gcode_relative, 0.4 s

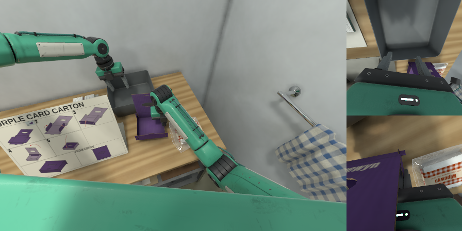R 539 88 52, 0 0 -100, 21 -98 0, 1. L 660 322 176, -2 -16 -99, 20 -97 15, 67. Base. Camera 129 9 696, 58 4 -81, 8 -100 0

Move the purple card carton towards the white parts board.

T1 G91 G1 X-1.0 Y1.9 Z-35.8 A0.0 B0.0 C0.0 S0.1
T2 G91 G1 X3.4 Y90.4 Z-14.8 A4.8 B-0.7 C6.9 S67.1
